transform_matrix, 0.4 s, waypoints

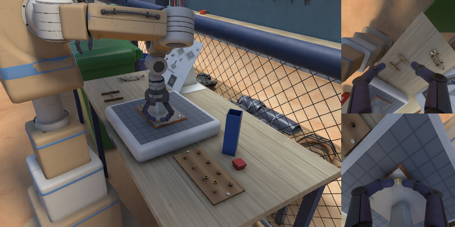R 329 -253 79, 0 -1 -100, -66 76 0, 15, tips 0 -16 130, 0 15 131. L 293 311 252, 0 -1 -100, 84 55 0, 57, tips 0 37 146, 0 -36 146. Base. Camera -156 -947 599, 54 68 -50, 78 -62 -1
right matrix: -0.755 -0.656 -0.001 0.329 -0.656 0.755 -0.006 -0.253 0.005 -0.004 -1.000 0.079; gripper: 0.015; thumb: 0.000 -0.016 0.130; index: 0.000 0.015 0.131
left matrix: -0.547 0.837 0.000 0.293 0.837 0.547 -0.006 0.311 -0.005 -0.004 -1.000 0.252; gripper: 0.057; thumb: 0.000 0.037 0.146; index: 0.000 -0.036 0.146
base: 0.000 0.000 0.000

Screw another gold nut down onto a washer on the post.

right matrix: 0.046 -0.999 0.003 0.329 -0.999 -0.046 -0.006 -0.253 0.006 -0.003 -1.000 0.079; gripper: 0.004; thumb: 0.000 -0.010 0.130; index: 0.000 0.010 0.131
left matrix: -0.547 0.837 0.000 0.293 0.837 0.547 -0.006 0.311 -0.005 -0.003 -1.000 0.252; index: 0.000 -0.037 0.146
